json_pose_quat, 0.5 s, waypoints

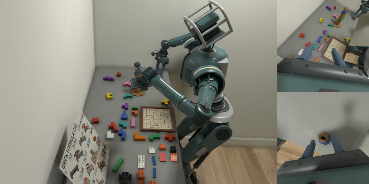R 254 -488 54, 14 10 -98, 56 -83 0, 53. L 419 235 306, 24 -66 -71, -94 -34 0, 62. Base. Camera 425 1712 1135, -1 -87 -50, -100 -1 3
{"right": {"position": [0.254, -0.488, 0.054], "rotation": [0.026, -0.953, -0.290, -0.083], "gripper": 0.053}, "left": {"position": [0.419, 0.235, 0.306], "rotation": [0.219, 0.756, -0.532, 0.313], "gripper": 0.062}, "base": [0.000, 0.000, 0.000]}

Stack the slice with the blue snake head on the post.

{"right": {"position": [0.254, -0.488, 0.016], "rotation": [0.026, -0.953, -0.289, -0.083]}, "left": {"rotation": [0.221, 0.754, -0.534, 0.312]}}
